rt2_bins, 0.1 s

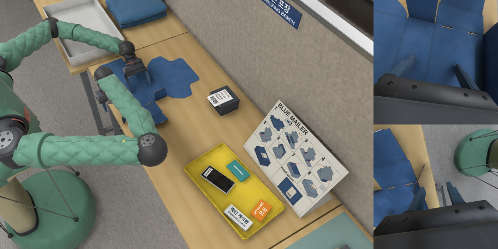R 516 -57 110, 0 0 -100, -100 -4 0, 53. L 728 89 18, 1 -65 -76, -100 -2 0, 99. Base. Camera 285 -1200 1421, 30 53 -79, 87 -49 1

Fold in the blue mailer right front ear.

0 125 125 115 128 128 128 133 128 128 128 128 128 128 23 128 128 128
